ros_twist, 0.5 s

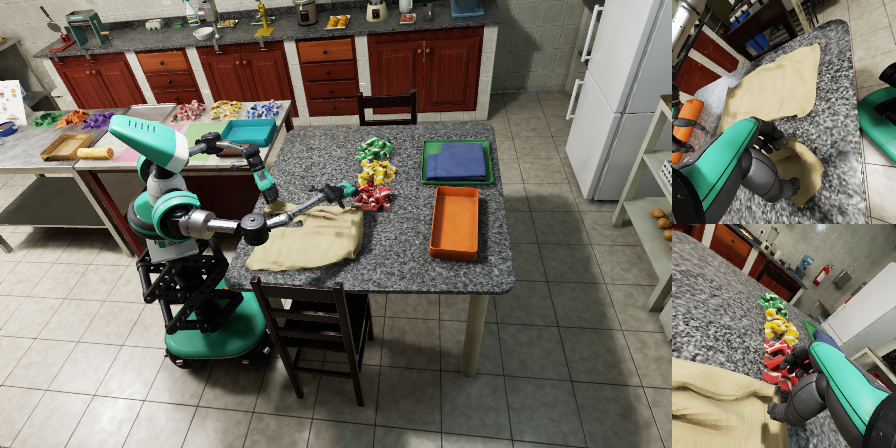R 734 -258 874, 20 17 -97, 79 55 26, 52, tips 15 13 124, 21 80 126, 4 81 125, -13 81 122, -28 83 109. L 439 -26 882, 5 17 -98, 0 99 17, 52, tips 15 -14 124, 21 -81 125, 4 -80 125, -13 -81 122, -27 -83 109. Base. Camera 154 -1626 2109, 26 69 -68, 88 -46 -13

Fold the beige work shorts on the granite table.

right_twist: {linear: {x: 0.021, y: 0.015, z: -0.018}, angular: {x: 0.04, y: -0.08, z: 0.29}}
right_gripper: {position: 0.053}
right_thumb: {thumb_x: 0.000, thumb_y: 0.000, thumb_z: 0.000}
right_index: {index_x: 0.000, index_y: 0.002, index_z: 0.000}
right_middle: {middle_x: 0.000, middle_y: 0.000, middle_z: 0.000}
right_ring: {ring_x: 0.000, ring_y: 0.002, ring_z: 0.000}
right_little: {little_x: 0.000, little_y: 0.000, little_z: 0.000}
left_twist: {linear: {x: 0.003, y: -0.027, z: -0.018}, angular: {x: 0.11, y: 0.02, z: -0.58}}
left_gripper: {position: 0.053}
left_thumb: {thumb_x: 0.000, thumb_y: 0.002, thumb_z: 0.000}
left_index: {index_x: 0.000, index_y: 0.000, index_z: 0.000}
left_middle: {middle_x: 0.000, middle_y: -0.002, middle_z: 0.000}
left_ring: {ring_x: 0.000, ring_y: 0.000, ring_z: 0.000}
left_little: {little_x: 0.000, little_y: -0.003, little_z: 0.000}
cmd_vel: {linear: {x: 0.000, y: 0.000}, angular: {z: 0.000}}
